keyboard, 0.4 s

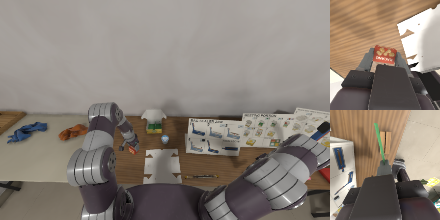R 584 749 241, 0 100 0, 35 0 -94, 1. L -230 757 397, 1 100 0, 84 -1 -54, 61. Base. Camera 1674, 0 69 72, 100 0 0

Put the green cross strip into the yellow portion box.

R> r65 q15 x1 L> x5
